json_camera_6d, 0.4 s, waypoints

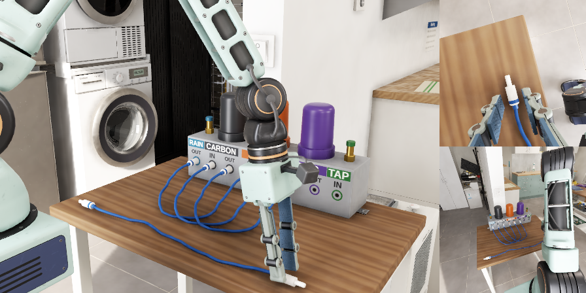R 107 197 774, 16 97 18, -59 23 -77, 32. Base. Camera 1209, 0 -96 -29
{"arm": {"position": [0.107, 0.197, 0.774], "rotation": [0.792, -0.017, -0.610, -0.590, 0.235, -0.773], "gripper": 0.032}, "base": [0.000, 0.000, 0.000]}

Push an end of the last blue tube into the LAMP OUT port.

{"arm": {"position": [0.108, 0.210, 0.779], "rotation": [0.792, -0.016, -0.610, -0.590, 0.236, -0.772], "gripper": 0.032}, "base": [0.000, 0.000, 0.000]}
